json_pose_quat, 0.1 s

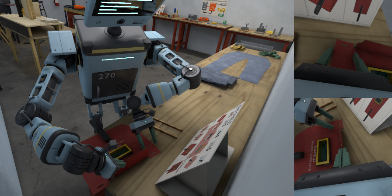R 558 -125 877, -16 72 -67, 97 23 2, 1. L 478 41 845, 68 11 -73, 22 -97 6, 66. Base. Camera 992 -276 1468, -75 41 -52, 44 89 7
{"right": {"position": [0.558, -0.125, 0.877], "rotation": [0.313, -0.564, -0.720, -0.256], "gripper": 0.001}, "left": {"position": [0.478, 0.041, 0.845], "rotation": [0.012, -0.922, -0.117, -0.368], "gripper": 0.066}, "base": [0.000, 0.000, 0.000]}

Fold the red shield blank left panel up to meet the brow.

{"right": {"position": [0.559, -0.125, 0.874], "rotation": [0.312, -0.563, -0.720, -0.260], "gripper": 0.000}, "left": {"position": [0.479, 0.037, 0.836]}}
